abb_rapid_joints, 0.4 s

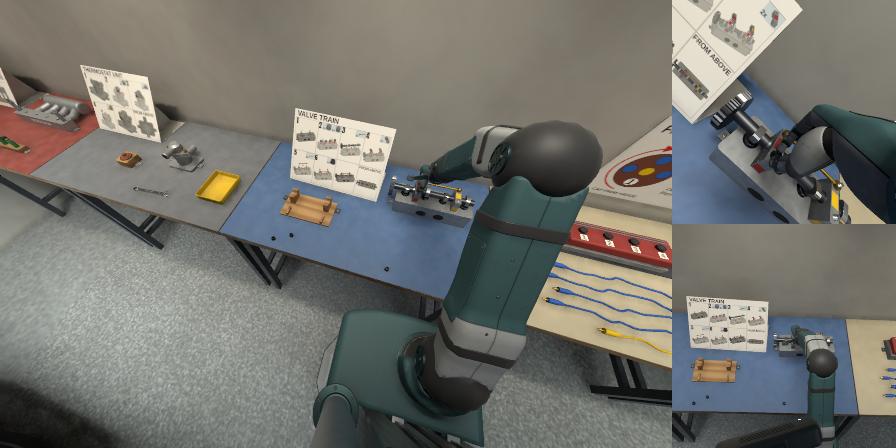R joints -2 32 107 4 0, 645 35 139, 0 0 -100, 100 4 0, 1, tips 16 35 124, 16 58 125, 6 44 63. Torso joints 702. Base. Camera 8 191 780, 52 14 -84, 26 -97 0
MoveAbsJ [-2.0,32.3,107.0,4.0,-0.2], vmax, fine, tool0;
g_MoveTo 1.2;
Set_thumb [15.7,35.1,124.3];
Set_index [15.8,58.3,125.1];
Set_middle [6.4,44.2,63.3];
Set_torso [702.1];
Set_base [0.0,0.0,0.0];

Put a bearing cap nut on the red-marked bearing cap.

MoveAbsJ [-1.9,32.5,106.9,3.8,-0.2], vmax, fine, tool0;
g_MoveTo 6.4;
Set_thumb [15.2,30.5,124.3];
Set_index [16.3,62.8,125.1];
Set_middle [6.4,44.1,65.8];
Set_base [0.1,0.0,0.0];
